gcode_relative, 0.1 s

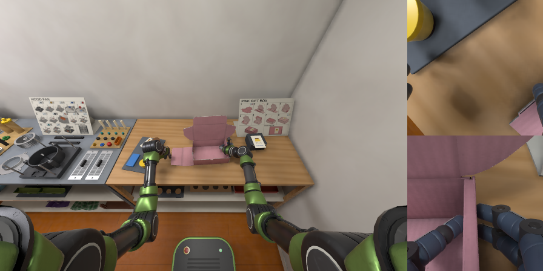R 735 -165 38, 81 1 -59, 10 -99 11, 6, tips 0 -17 145, 12 7 146, -12 6 145. L 586 287 46, 4 31 -95, 64 -73 -22, 126, tips 0 71 147, 12 -74 147, -12 -74 147. Base. Head 0 48. Camera 107 3 839, 67 0 -74, 0 -100 0

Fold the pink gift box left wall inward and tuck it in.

T1 G91 G1 X0.0 Y0.0 Z0.0 A0.0 B0.0 C0.0 S0.0
T2 G91 G1 X-1.3 Y-1.3 Z2.2 A-1.0 B-1.2 C0.1 S126.1
T2 M100 (thumb) 0.0 1.8 -0.1
